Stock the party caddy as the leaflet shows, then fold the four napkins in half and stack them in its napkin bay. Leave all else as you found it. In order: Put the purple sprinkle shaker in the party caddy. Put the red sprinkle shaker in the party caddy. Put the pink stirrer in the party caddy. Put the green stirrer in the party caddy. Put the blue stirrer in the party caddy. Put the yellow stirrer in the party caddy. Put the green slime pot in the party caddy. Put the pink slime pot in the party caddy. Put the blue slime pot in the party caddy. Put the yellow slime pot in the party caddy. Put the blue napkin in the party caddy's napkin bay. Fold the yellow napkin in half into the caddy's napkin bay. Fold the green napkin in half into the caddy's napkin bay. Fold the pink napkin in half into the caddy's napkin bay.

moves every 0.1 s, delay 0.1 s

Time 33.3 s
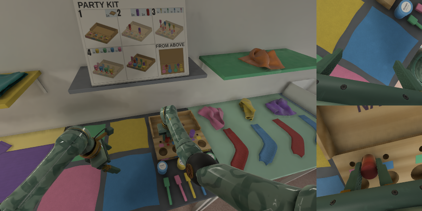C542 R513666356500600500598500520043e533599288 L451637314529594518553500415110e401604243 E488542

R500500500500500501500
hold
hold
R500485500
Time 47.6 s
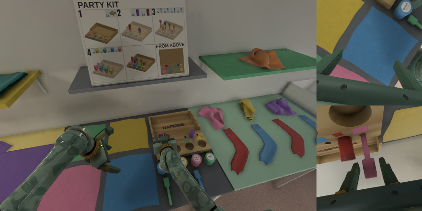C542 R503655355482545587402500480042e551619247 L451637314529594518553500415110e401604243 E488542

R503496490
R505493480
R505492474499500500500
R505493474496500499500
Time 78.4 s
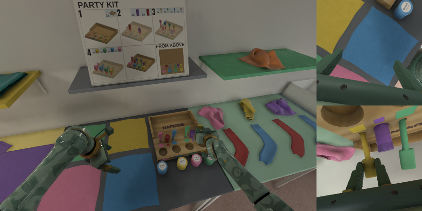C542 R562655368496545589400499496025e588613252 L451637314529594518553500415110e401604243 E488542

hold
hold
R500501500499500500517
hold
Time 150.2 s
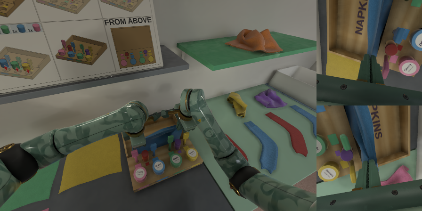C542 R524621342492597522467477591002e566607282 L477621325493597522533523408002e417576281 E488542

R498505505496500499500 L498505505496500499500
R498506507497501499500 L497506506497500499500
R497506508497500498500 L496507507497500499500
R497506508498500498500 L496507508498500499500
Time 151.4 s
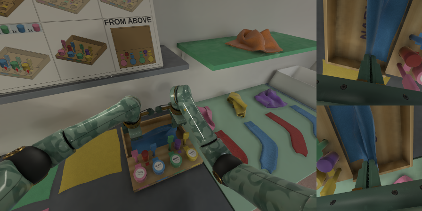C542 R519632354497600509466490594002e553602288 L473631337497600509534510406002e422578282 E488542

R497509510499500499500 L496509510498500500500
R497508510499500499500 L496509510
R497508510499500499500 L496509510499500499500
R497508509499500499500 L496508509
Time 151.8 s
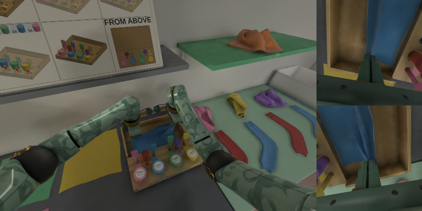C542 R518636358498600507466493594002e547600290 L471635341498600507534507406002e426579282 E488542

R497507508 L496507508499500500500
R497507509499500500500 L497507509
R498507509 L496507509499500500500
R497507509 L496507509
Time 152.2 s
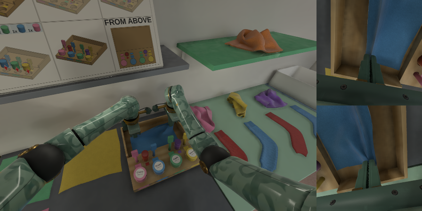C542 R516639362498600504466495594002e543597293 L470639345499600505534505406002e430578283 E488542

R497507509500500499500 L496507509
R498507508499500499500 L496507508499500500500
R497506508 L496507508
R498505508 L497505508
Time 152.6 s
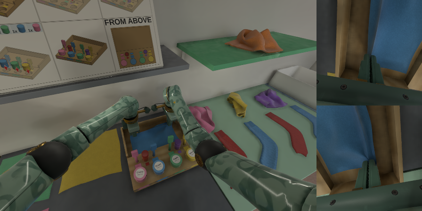C542 R515643366498600503466497594002e539592296 L469642349499600503534503406002e434577284 E488542

R498504507 L497504507
R498503507 L497503507
R498504506 L496503507
R498503505 L497503505
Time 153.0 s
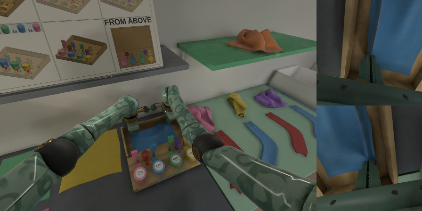C542 R514645369498600503466497594002e537588298 L468644352499600503534503406002e439575286 E488542

R499502504 L498503504
hold
R500500500 L499499500
hold
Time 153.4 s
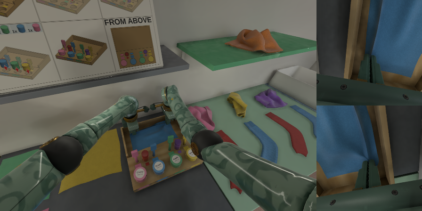C542 R513646370498600503466496594002e537587299 L467645354499600503534503406002e441575286 E488542

hold
hold
hold
R501498498500500500518 L500499497500500500518
R502497496 L501498495
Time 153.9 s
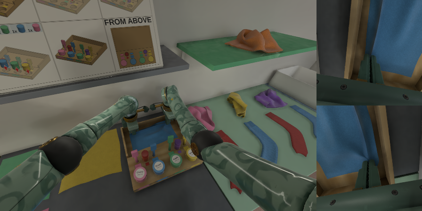C542 R513645370498600503466496594013e537587299 L467645353499600503534504406010e440575286 E488542

R501498496
hold
R500500499
hold
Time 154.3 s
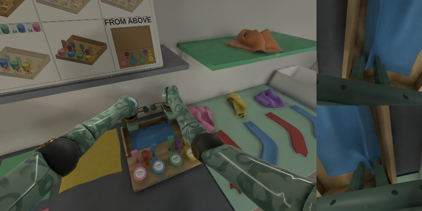C542 R514645369498600503466496594020e537588298 L467645352499600503534503406020e439576285 E488542

hold
hold
R500495500 L501495499
R501491500 L501490499
R501488499 L500487499
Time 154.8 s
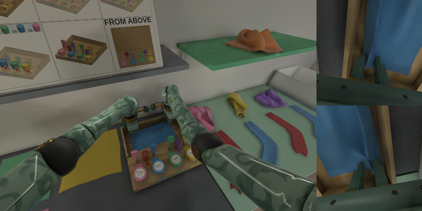C542 R514643369498600503466496594020e538588298 L467643352499600503534504406020e438575286 E488542

R500487498e505500502 L500486499
R501486498e506501502 L500487499
R502486497501500500500e506504499 L501486497501500500500
R502486494503500501500 L503485494503500501500
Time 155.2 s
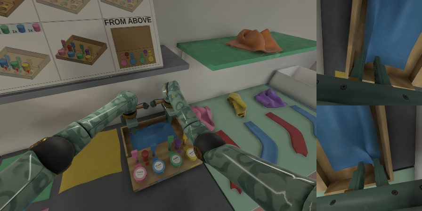C542 R514637368499600504466496594020e540590298 L468637352499600504534504406020e434575286 E488542

R503484492504500501500 L503485492504500502500
R503484490505500502500 L504485490505500502500
R503485490505500502500 L503485489505500502500
R503487491504500502500 L503487491504500502500
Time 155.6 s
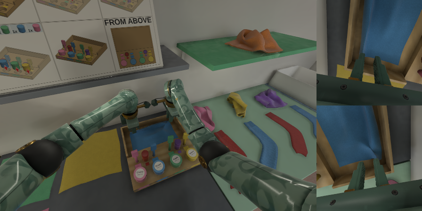C542 R516631365496599512466487593020e544596294 L469630348496599512533513407020e426576284 E488542

R503489493503500501500 L503490493503500501500
R502495496 L502494496
hold
hold
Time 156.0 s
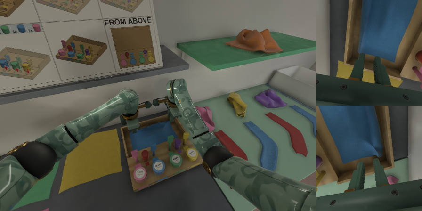C542 R516628363495599515466485593020e546598292 L470627346495599515533516407020e424576284 E488542

hold
R500499499
B500508507
B499521520
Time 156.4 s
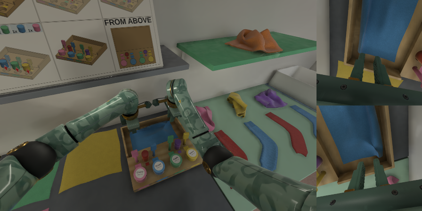C542 R516628363495599514466485593020e545598292 L469627346495599515533516407020e423576283 E488542

B497533532
B497541540
B497543541
B497539537
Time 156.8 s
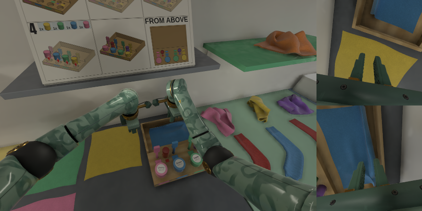C542 R516628363495599514466485593020e547598292 L470627346495599515533515407020e425576284 E488542

B498529527
B499516515
hold
hold
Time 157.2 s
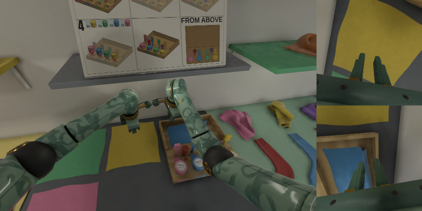C542 R516628363496599515466485593020e547598292 L470627346495599515533515407020e425576284 E488542

R501499500500500501500
hold
hold
hold
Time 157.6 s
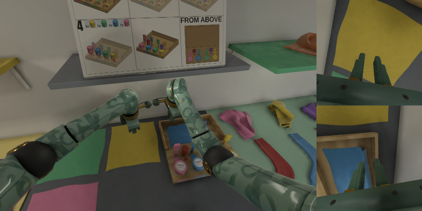C542 R516628363495599515466485593020e547598292 L470627346495599515533515407020e425576284 E488542

R494500493499502500504 L491500496499502500504
R487501486498505500509 L481502492498505500509
R482502482498506499500 L474503490498506499500
R481502481498507499505 L472503489497506499505
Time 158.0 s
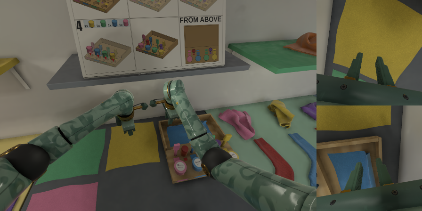C542 R511628358496599513472487595029e544599290 L462628343496599513528513405029e418577281 E488542

R480502482497507499500 L472503489497507499500
R480504482497507499503 L473504490497507499503
R480506485496505499500 L476506492496505499500
R480508488496503499500e488497498 L479508495496503500500
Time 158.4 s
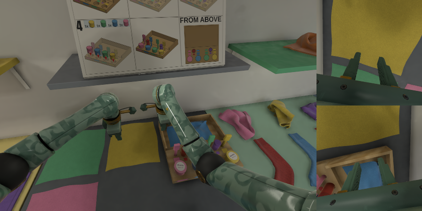C542 R503630351499600508481492598037e539600288 L451630339499600508519508402037e409578277 E488542

R480510492495502500500 L484510498496501500500
R481512495495501500503 L486511499495500499503
R483510496496500500500 L489510500496500499500
R487507497497499499500 L491508500497500500500
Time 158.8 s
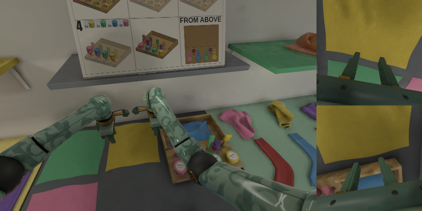C542 R494635348500600501483499599040e532597287 L444635339500600502518502402040e408579275 E488542

R493504498 L496504499
L499501499
R500499500
hold
hold
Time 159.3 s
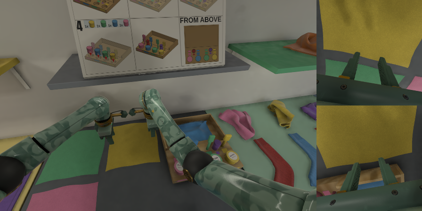C542 R492636348500600500482500598040e530596288 L443636339500600500518500402040e408579276 E488542

hold
hold
R499499499 L499499500
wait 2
R500500500
hold
R500503499 L500503499
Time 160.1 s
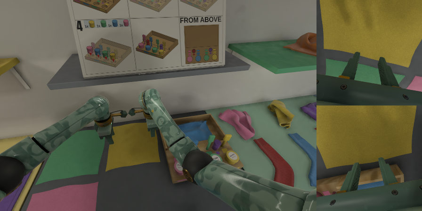C542 R492636348500600500482500598040e529596288 L443636339500600500518500402040e408579276 E488542

R500510498 L500510499
R500517497 L500516499
R500520496 L500519499
R500519496 L500518498
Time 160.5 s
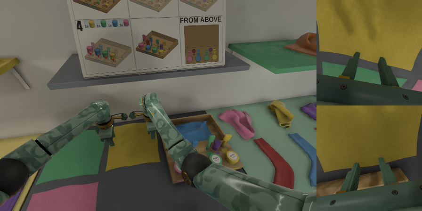C542 R492643347500600500482500598040e528597285 L443643339500600500518500402040e409582275 E488542

R500518497 L501517498
R501514498 L501513499
R501508499 L501508499
R500504499 L499504499
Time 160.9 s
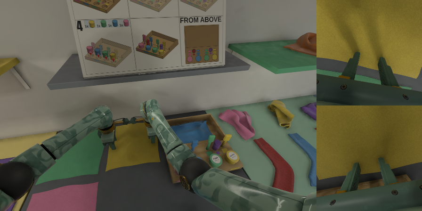C542 R492649346500600500482500598040e527598283 L443649338500600500518500402040e411584274 E488542

R500503499 L500502500
L500502500
hold
hold
R500502500500500500497 L500502500500500500496
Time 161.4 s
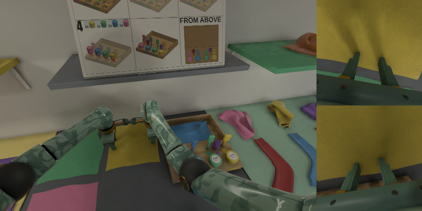C542 R492650346500600500482500598040e527598283 L443649339500600500518500402040e411584274 E488542

hold
hold
R500502500500500500497
hold
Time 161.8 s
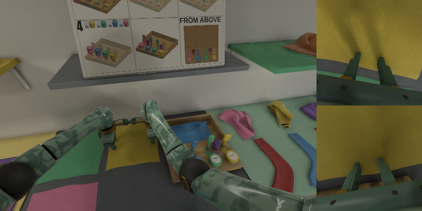C542 R492650346500600500482501598035e527598283 L443649339500600500518500402037e411584274 E488542

hold
R500502500501500500497 L500502500500500500495
hold
R500502501500500500497
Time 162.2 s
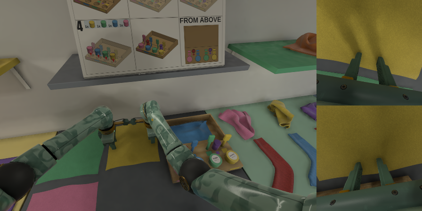C542 R492650346500600500482500598032e527598283 L443649339499600500518500402032e411584274 E488542

L500502500500500499497
hold
L499502500500500500500
R500502501501500500497 L499502500500500500496
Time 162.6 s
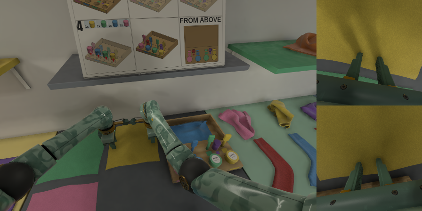C542 R492650346500600499482501598030e526598283 L443649339500600500517500402030e411584274 E488542

hold
R500502500500500500497
R500502500500500501494 L500502500500500500495
hold
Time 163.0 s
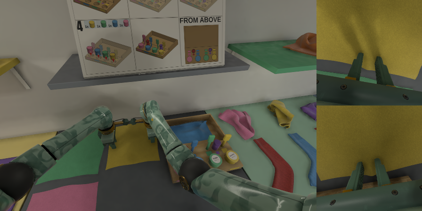C542 R492650346500600500482500598022e527598283 L443649339500600500517500402022e411584274 E488542

L500502499500500500497
hold
hold
R501502500500500500495 L499502499499500500497
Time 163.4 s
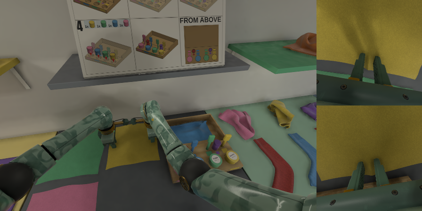C542 R492650346500600500482500598022e527598283 L443649339500600501517501402019e411584274 E488542

hold
R501502500500500499497 L500502499500500500497
hold
L499502499
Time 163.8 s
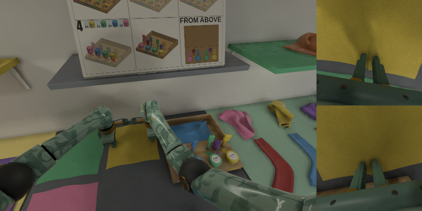C542 R492650346500600500482500598015e527598283 L443649339501600501517501402015e411584274 E488542

hold
R501502500500500500496 L499502499499500501496
hold
hold
hold
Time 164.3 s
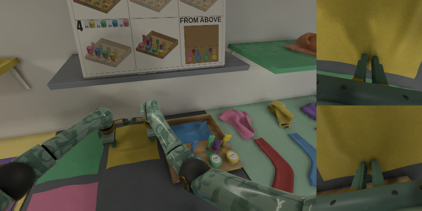C542 R492650346500600500482500598012e527598283 L443649339500600500517500402012e411584274 E488542

R501502499500500500496 L499502499500500500496
hold
R501502499500500499497 L499502499499500501497
hold
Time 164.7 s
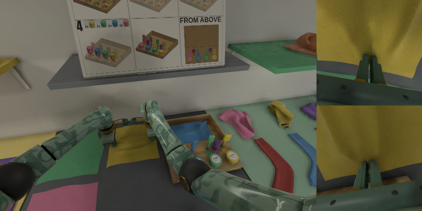C542 R492650346500600501482499598002e527599283 L443649339500600500517500402002e411584274 E488542

hold
hold
hold
R501502499499500500490
hold
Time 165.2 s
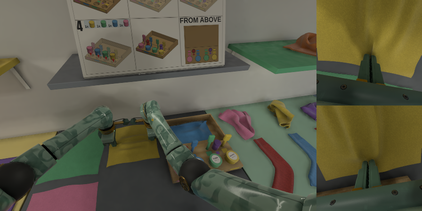C542 R492650346500600500482500598002e527598283 L443649339500600500517500401002e411584274 E488542

hold
R501498499501500499500e504503500 L499498499501499500500
R501493499502500500500 L499493499502499501500
R501487500502501500500 L499488500503500501490
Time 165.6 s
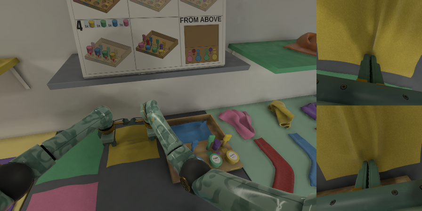C542 R492648346499600502482498598002e528599282 L443647338500600502518502402002e410584273 E488542

R501485500503500500500 L500484500503500501500
R501485499503500500500 L499484499503500500500
R501485499503500501500 L499485499503500500500
R500485499504500501500 L500486499504500501500
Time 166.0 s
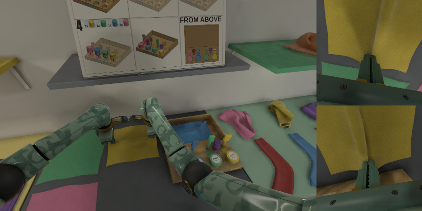C542 R492642346499600506482493598002e529601281 L443641338499600507518507402002e406582272 E488542

R500486498505500501500 L501486498505500502500
R501485498507500501500 L501485498506500501500
R501485498508500501500e507507494 L500485498507500501500
R501485498508500501500 L500485498508500501500
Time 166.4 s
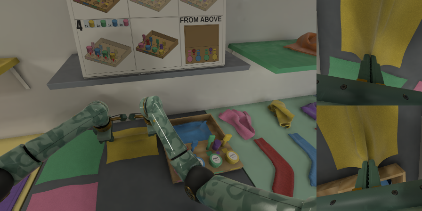C542 R492635345497599517483483597002e531604278 L443634338497599516518516403002e402581270 E488542

R500485498507500501500 L501485498508500502500
R500486497507500501500 L501485498508500502500
R501485498508500501500 L500485497508500501500
R501484497508500501500 L501485497507500501500
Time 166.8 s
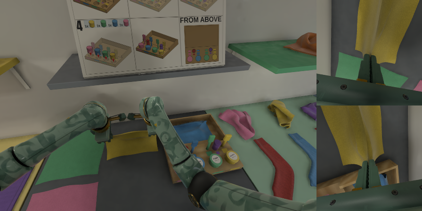C542 R492629344495596528483472594002e533606275 L443628337495596529517529406002e397580267 E488542

R500483496508500502500 L501484497507500502500
R501482496507500501500e506504496 L501482496507500502500
R501480495507500501500e507503499 L501479494507500501500
R501479494507500501500 L501478494507500501500
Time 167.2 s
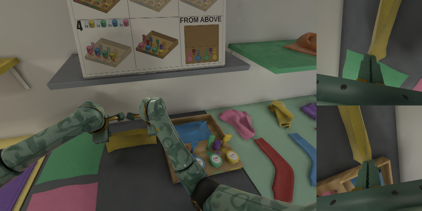C542 R492621343493592539484460590002e535608273 L443620335493592539517539410002e394579266 E488542

R501479494507500501500 L501479494507500502500
R502479494507500501500 L501479495507500502500
R502480494506500501500 L501480495507500501500
R501482495505500501500 L501482495506500501500
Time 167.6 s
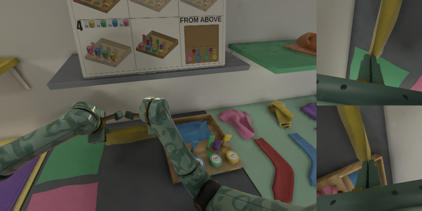C542 R493611340491587548484451586002e536609272 L444610333491587549516550415002e391576264 E488542

R500486496505500501500e503500502 L501486496504500501500
R500492498 L500492497
hold
hold
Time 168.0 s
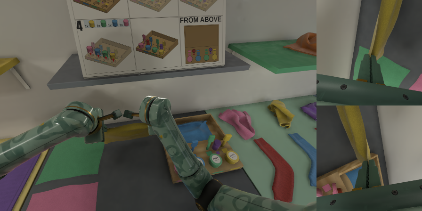C542 R493607339491585552485447583002e537609273 L444606331491585552515553416002e390575264 E488542

L500500500
hold
hold
L500500500501500500500
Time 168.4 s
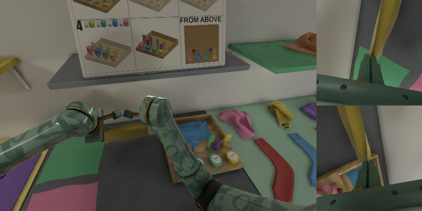C542 R493607339491585552485447584002e537609273 L444606331491585552515553416002e390575264 E488542

hold
hold
hold
hold
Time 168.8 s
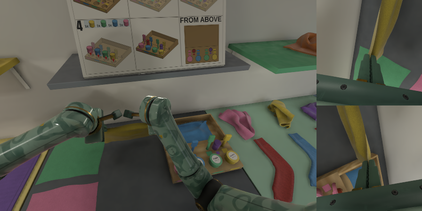C542 R493607339491585552485447584002e537609273 L444607332491585552515553417002e390576264 E488542

hold
hold
hold
hold
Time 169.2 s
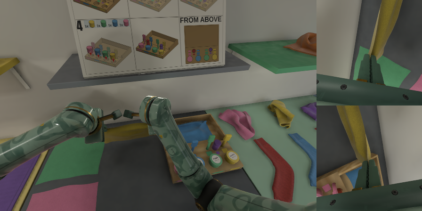C542 R493607339491585552485447584002e537609273 L444607332491585552515553417002e390576264 E488542

hold
hold
B500496496
B500484487
B500470475
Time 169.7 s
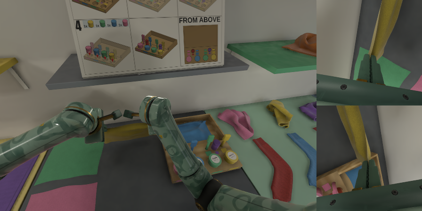C542 R494607339491585552485447583002e539609273 L445607332491585553515553417002e391576264 E488542

B500460465
B500454461
L501499499 B500457463
B500465470
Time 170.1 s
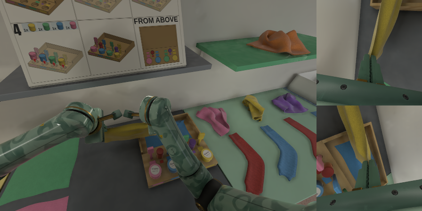C542 R493608339490585552485447584002e536609272 L444607331490585552515553417002e389575264 E488542

R498499498 B501476480
hold
hold
hold
